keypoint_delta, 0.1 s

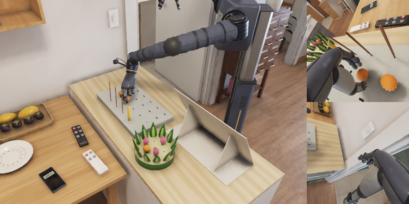R 109 504 1663, 0 100 0, -100 0 6, 96, tips 15 -12 123, 21 106 124, 4 106 125, -13 107 122, -28 104 102. L -142 881 1225, 0 100 0, 23 0 97, 39, tips 15 -20 125, 24 -73 125, 7 -74 126, -9 -40 66, -21 -39 59. Base. Camera 959, 1 60 80, 100 -2 0

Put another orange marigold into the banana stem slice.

R500500500 L500509500500501504498501495t500499500i500501500m500500500r500500500l500499499 B500500500
